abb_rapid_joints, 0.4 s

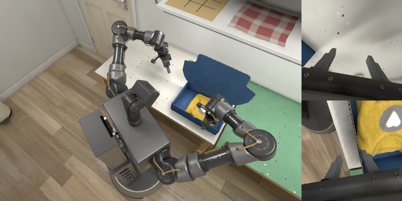R joints 125 24 -107 124 -70 25 77, 427 -157 96, 0 0 -100, 93 37 0, 49. L joints 126 54 -116 117 -71 12 -48, 507 343 92, 23 -13 -96, 35 93 -4, 79. Torso joints 534. Base. Camera -57 -320 1060, 27 43 -86, 84 -54 -1
T_ROB_R: MoveAbsJ [124.5,24.0,-107.5,123.8,-70.1,24.5,77.4], vmax, fine, tool0;
T_ROB_R: g_MoveTo 49.4;
T_ROB_L: MoveAbsJ [126.0,54.3,-115.6,116.6,-71.1,12.1,-48.0], vmax, fine, tool0;
T_ROB_L: g_MoveTo 78.7;
Set_torso [533.8];
Set_base [0.0,0.0,0.0];

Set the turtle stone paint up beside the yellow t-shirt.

T_ROB_R: MoveAbsJ [124.5,24.0,-107.5,123.8,-70.1,24.6,77.3], vmax, fine, tool0;
T_ROB_L: MoveAbsJ [120.9,48.5,-116.0,100.3,-70.5,9.6,-44.6], vmax, fine, tool0;
Set_base [0.2,0.0,0.0];
